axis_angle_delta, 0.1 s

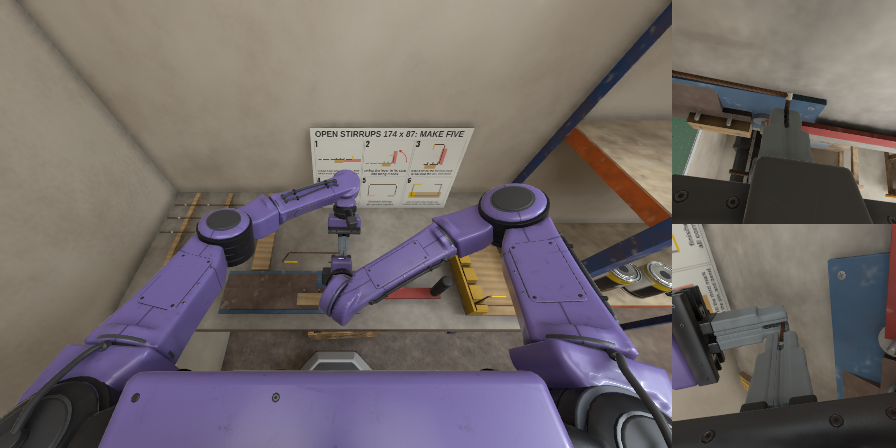R 401 -14 93, 72 -1 -70, -70 0 -72, 3. L 448 -22 58, -59 3 -80, -2 -100 -2, 3. Base. Head 0 55. Camera 122 0 682, 57 0 -82, 0 -100 0

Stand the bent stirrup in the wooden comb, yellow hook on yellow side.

right position: 0.0 0.0 0.0; rotation: 0.58 -0.76 0.29 0.1; gripper: 0.0
left position: 0.0 0.0 0.0; rotation: 0.38 0.90 0.23 0.1; gripper: 2.6
base: 0.0 0.0 0.0
head: 0.0 -0.1
